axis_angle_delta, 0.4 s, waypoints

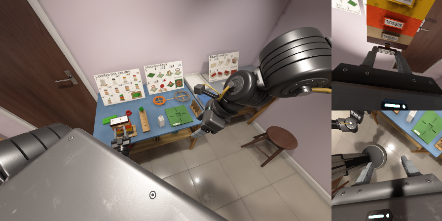R 373 34 482, -3 33 -94, 100 8 0, 74. L 313 492 181, 69 70 19, -71 71 0, 49. Base. Head 28 50. Camera 118 36 839, 57 30 -77, 47 -88 0

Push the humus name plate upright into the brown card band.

right position: 0.0 0.0 0.0
left position: 1.1 1.1 0.0; rotation: -0.57 0.76 0.31 0.2; gripper: 4.8
base: 0.0 0.0 0.0
